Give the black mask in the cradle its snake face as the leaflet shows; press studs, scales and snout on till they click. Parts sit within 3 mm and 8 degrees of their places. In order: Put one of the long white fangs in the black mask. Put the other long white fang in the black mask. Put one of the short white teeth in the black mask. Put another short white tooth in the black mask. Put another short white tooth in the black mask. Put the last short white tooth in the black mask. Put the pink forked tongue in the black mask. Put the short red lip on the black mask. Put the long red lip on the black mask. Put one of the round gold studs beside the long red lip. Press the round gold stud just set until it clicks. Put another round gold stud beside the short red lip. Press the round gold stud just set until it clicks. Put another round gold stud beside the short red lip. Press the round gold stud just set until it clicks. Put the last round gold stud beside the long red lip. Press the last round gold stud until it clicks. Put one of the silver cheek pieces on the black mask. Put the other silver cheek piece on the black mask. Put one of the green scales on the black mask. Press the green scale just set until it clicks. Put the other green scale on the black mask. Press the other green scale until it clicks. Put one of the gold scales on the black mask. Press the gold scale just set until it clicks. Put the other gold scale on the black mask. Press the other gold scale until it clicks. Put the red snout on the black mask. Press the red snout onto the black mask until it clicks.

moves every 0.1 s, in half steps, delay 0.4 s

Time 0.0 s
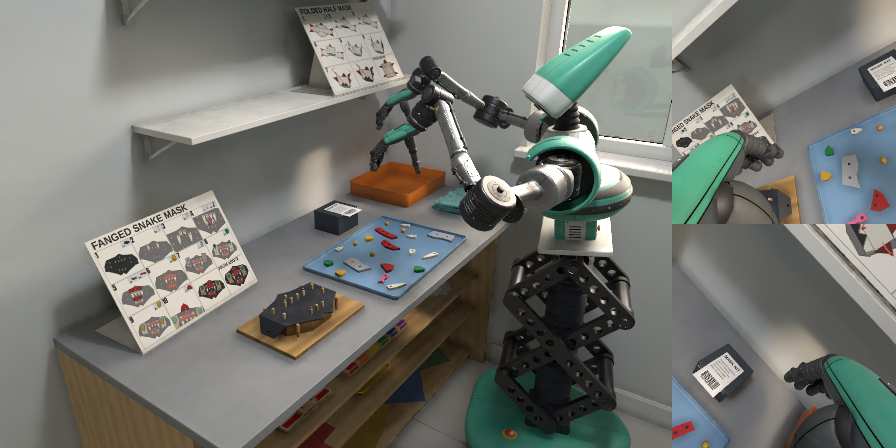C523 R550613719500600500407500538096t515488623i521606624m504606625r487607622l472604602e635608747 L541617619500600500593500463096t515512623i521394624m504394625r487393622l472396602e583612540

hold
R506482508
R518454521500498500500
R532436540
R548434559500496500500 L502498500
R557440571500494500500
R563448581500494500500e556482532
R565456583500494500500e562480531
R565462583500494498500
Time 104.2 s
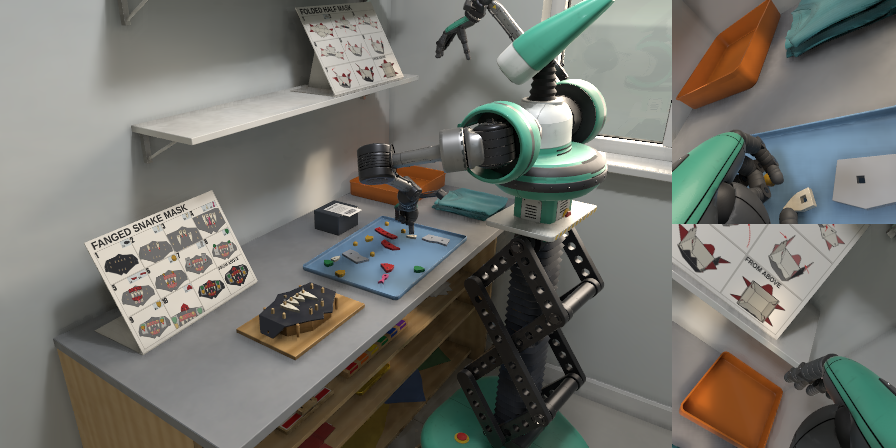C523 R604562766500600500421500562096t515488623i521606624m504606625r487607622l472604602e677575732 L562698692500600500493500400013t517473606i518433608m507456574r490459566l479460559e526608602

L500522500
L500516500
L500508500
hold
hold
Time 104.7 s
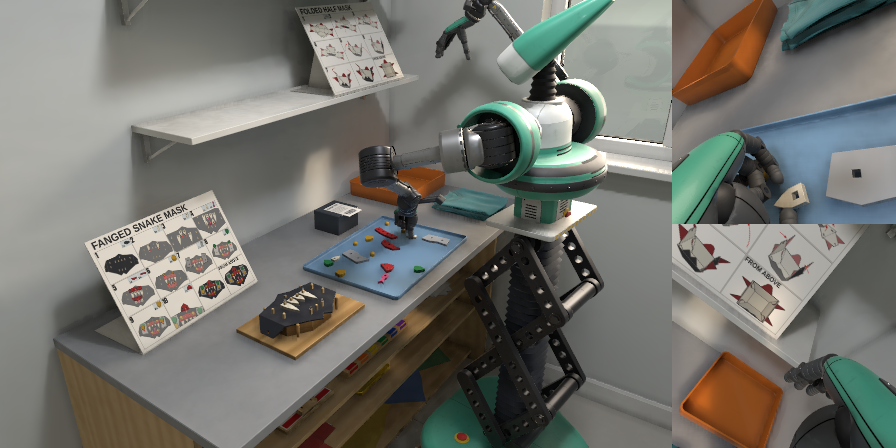C523 R604562766500600500421500562096t515488623i521606624m504606625r487607622l472604602e677575732 L562704693500600500493500400013t517473606i518433608m507456574r490459566l479460559e527611603

Lt500497500i500502500
L503502497t500495500i500504500
hold
Li500504501
Li500504501
L500500500t500498501i500504501
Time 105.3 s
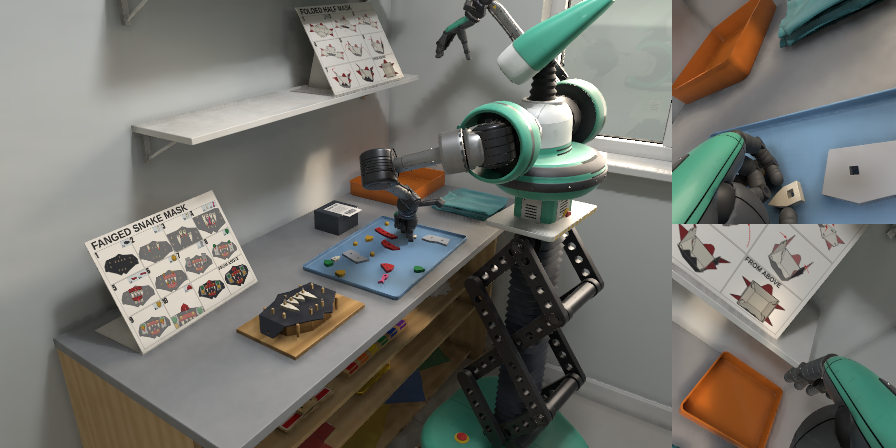C523 R604562766500600500421500562096t515488623i521606624m504606625r487607622l472604602e677575732 L562705693500600501493501400012t517472606i518434607m507456574r490459566l479460559e528612603

L500494498t500501500i500501500
L499486498t501496498i501504498m500500498r500500498l500500499
L498472500t501492495i502507495m500500497r500500497l500500497
L500462500t501496497i501504497m500500497
L502472500t500496498i500505498m500500497r500500497l501500497
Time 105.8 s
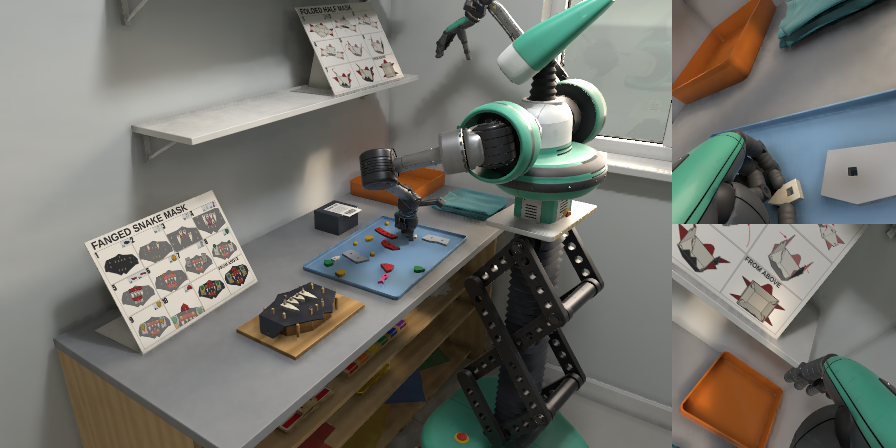C523 R604562766500600500421500562096t515488623i521606624m504606625r487607622l472604602e677575732 L562705693500600500493500400005t517468607i518439608m507456574r490459566l479460559e528612603

Lt500496499m500500497r500500497l501499498
Lm500500497l501499498
Li501505498m500500497r500500497l500500498
L495496497
L474482490500504500500m500500497r500499497l500500498
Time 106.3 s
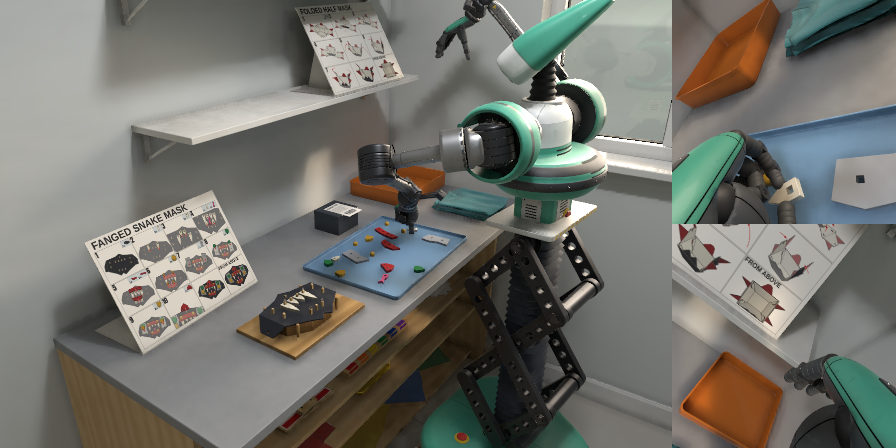C523 R604562766500600500421500562096t515488623i521606624m504606625r487607622l472604602e677575732 L562699693500600500493500400004t518467605i518440607m507456570r490459562l479460556e526609602

L451468482500506500500e484448482
L430456473500510500500t500496498m500500497r500499498l500499498
L417448468499512498500m500499498r500499498e485420470
L412442465499514498500t500495497i501506497l500499499e487438452
L410440462500514500500t500493497i501507497m500499499r500499499e490466438
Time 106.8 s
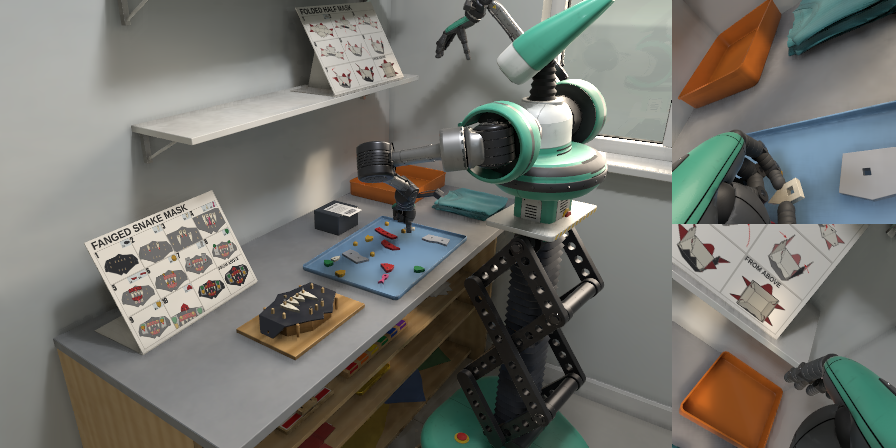C523 R604562766500600500421500562096t515488623i521606624m504606625r487607622l472604602e677575732 L558697691500600500491500400004t518467606i518440608m507456566r490459558l479460553e526607601

L416440457500518500500i502509496e493490426
L419440452500520498500t501491496i502510495e497504425
L423446443499522498500t501490495
L425450435500526500500
L430460424500530500500i502510494
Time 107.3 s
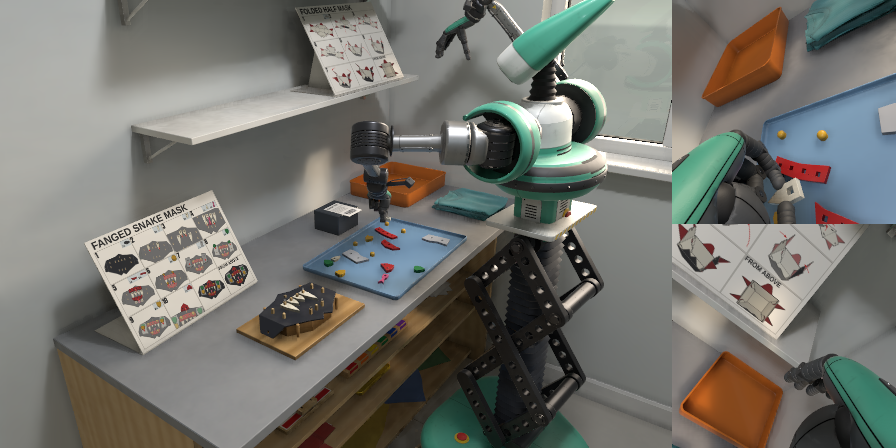C523 R604562766500600500421500562096t515488623i521606624m504606625r487607622l472604602e677575732 L536682683500600500480500402004t517467606i518440608m507455563r490458556l478459551e522591589

L438472413499534498500
L451490404499532498500
L460506398500530500500e512504447
L465522395498524500500e513502452
L469532396498516500500
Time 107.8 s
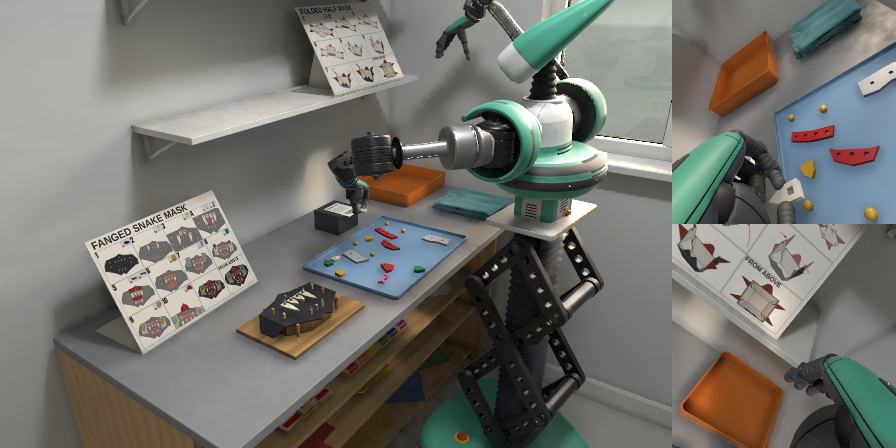C523 R604562766500600500421500562096t515488623i521606624m504606625r487607622l472604602e677574732 L516669665501600501458501409004t517467606i518440608m507455563r490458556l478458551e522593570

L471532397498510500500
L470530394t501492496i501509495
L467528396499498498500t501493497i501508496r499499499
L467530396499496498500t501494497i501507496
L465530397498494500500t501497499i501505498
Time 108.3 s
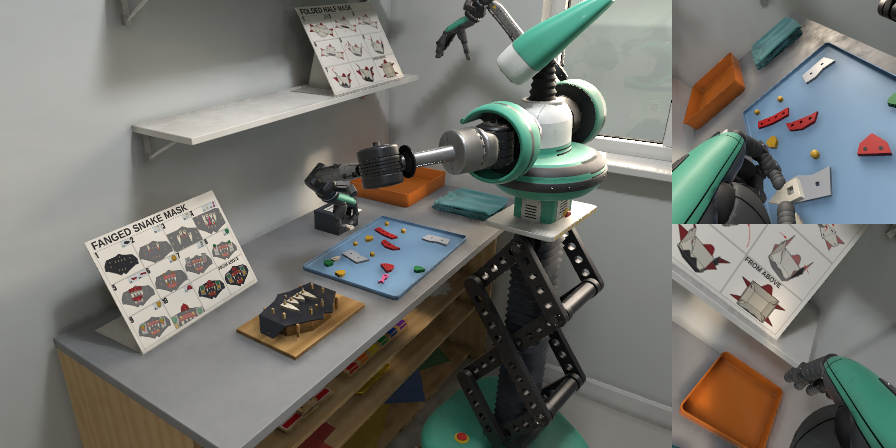C523 R604562766500600500421500562096t515488623i521606624m504606625r487607622l472604602e676575732 L506673638501600501439501420004t517467606i518440608m507455563r490458556l478458551e526595555

L464526399500490500500
L465516397500488500500
L465508395498488500500t500496498
L468502394498490500500
L468502394498492500500
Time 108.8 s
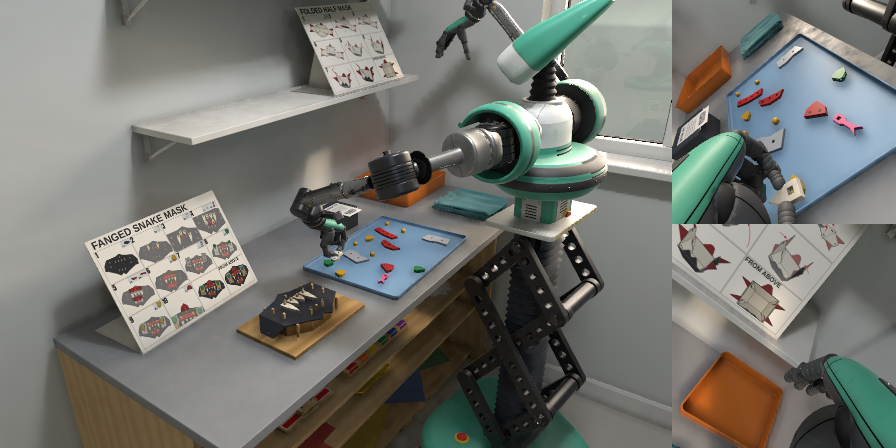C523 R604562766500600500421500562096t515488623i521606624m504606625r487607622l472604602e677575732 L497681610502600500442502419005t518467606i518440608m507455563r489457556l478458551e532596543

L468502394
L468500394500498500500i501505497
L467502398500504500500
L471506407500508500500t500495498i501506497
L477518433498508500500t500493497i501507496
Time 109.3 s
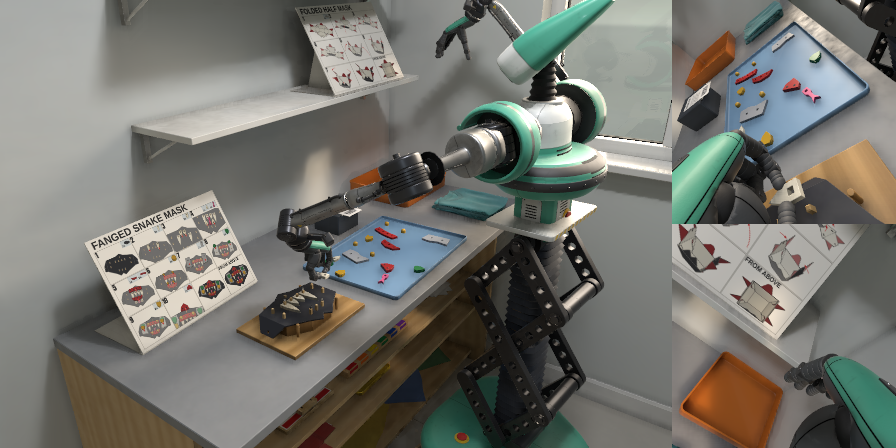C523 R604562766500600500421500562096t515488623i521606624m504606625r487607622l472604602e677575732 L488682582502600500449501414005t518467606i518440608m507455563r489457556l478458551e538595535

L485526459498506500500t500492496i501508495e478516534
L494520482t501491496i502509495e484510523
Lt500495498i501506497e494504507
Lt500496498i501505498
hold
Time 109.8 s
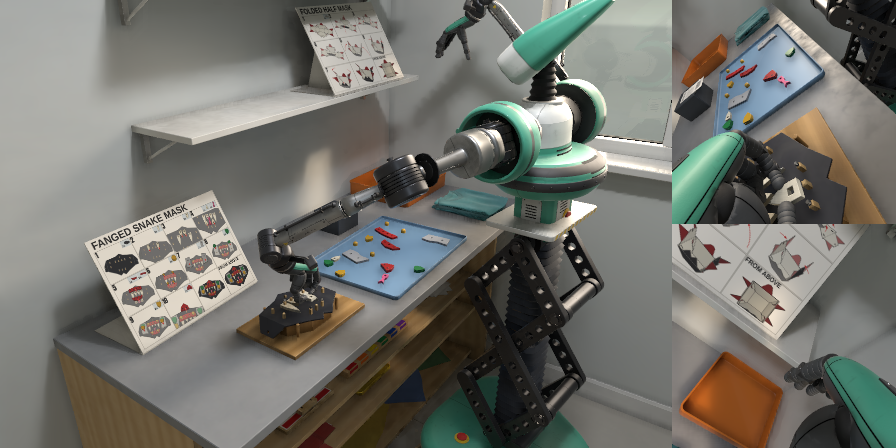C523 R604562766500600500421500562096t515488623i521606624m504606625r487607622l472604602e677575732 L481685559503600501446502416004t518467606i518440608m507455563r489457556l478458551e536598538

hold
L501502502500498502500
L503506505501496502500
hold
hold
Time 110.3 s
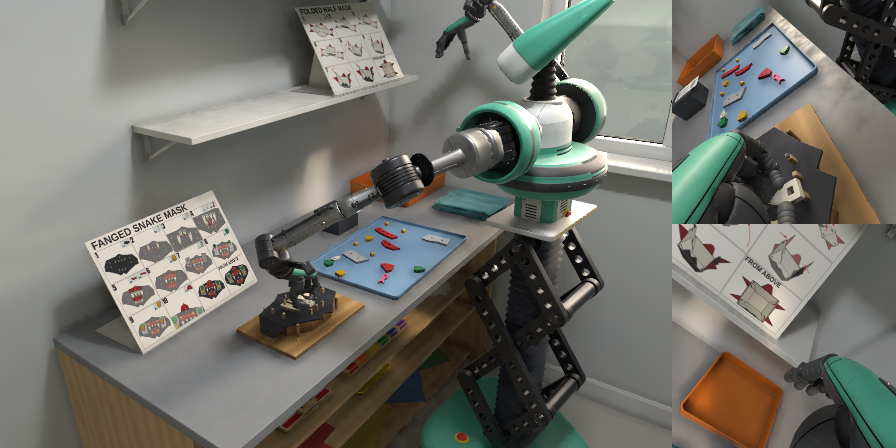C523 R604562766500600500421500562096t515488623i521606624m504606625r487607622l472604602e677575732 L481686557503600500445502416005t518467606i518440608m507455563r489457556l478458551e534599540

hold
L500504500
L500508500502498500500
L502512500
L502512500
L500514500
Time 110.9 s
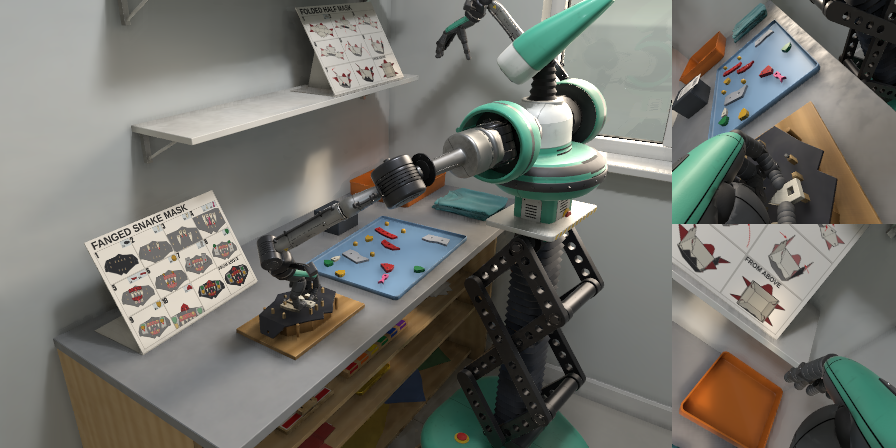C523 R604562766500600500421500562096t515488623i521606624m504606625r487607622l472604602e677575732 L481687558502600501446502416005t518467606i518440608m507455563r489457556l478458551e534599539

L500514500
L500514500
L500514500
L500512500
L500508500
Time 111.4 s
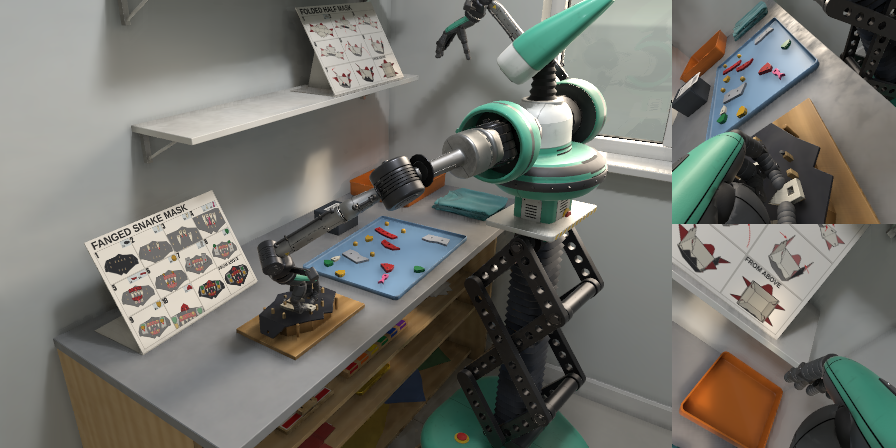C523 R604562766500600500421500562096t515488623i521606624m504606625r487607622l472604602e677575732 L481690558502600502447502415005t518467606i518440608m507455563r489457556l478458551e534600541

hold
Li501506497
L500502500t501494497i501507496
Lt501493497i502508496
Lt500494498i501507497
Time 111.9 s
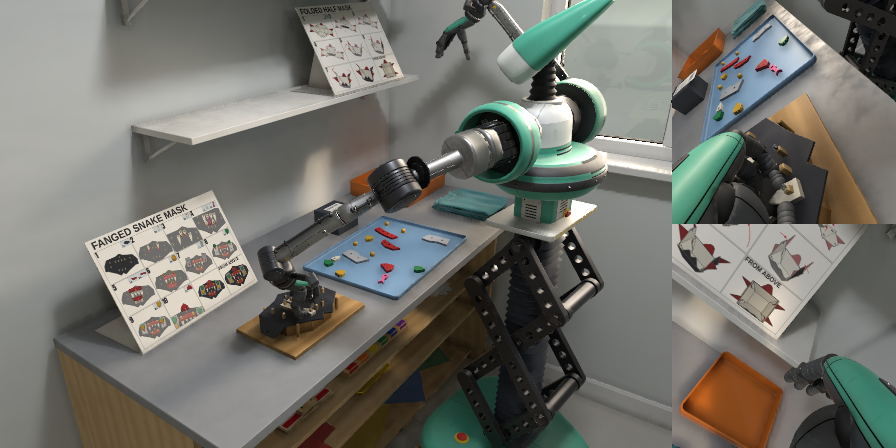C523 R604562766500600500421500562096t515488623i521606624m504606625r487607622l472604602e677575732 L481694558502600502447503415005t518467606i518440608m507455563r489457556l478458551e533602543

Lt500498499i500502499
L500500500t500501500i499500500
L500500500t500502500i500499500
Lt500503501i500498500
Lt500503501i500497500
L500498500t500503501i500497500
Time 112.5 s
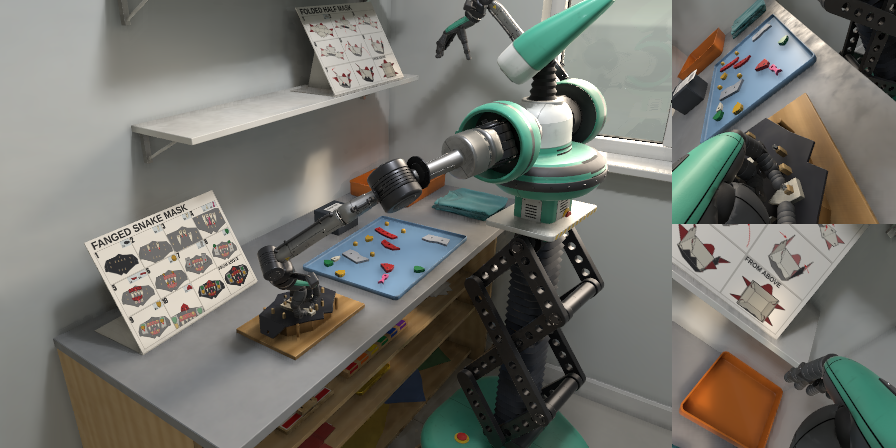C523 R604562766500600500421500562096t515488623i521606624m504606625r487607622l472604602e677575732 L481694558502600502447502415005t518467606i518440608m507455563r489457556l478458551e533602543

L500488500t500503500
L500476500t500503500
L500470500t500500499i500499500m500501505r500501502l500500502
L502470499t500499500m500502507r500502506l500501504
L502470499m500502508r500502504l501502506
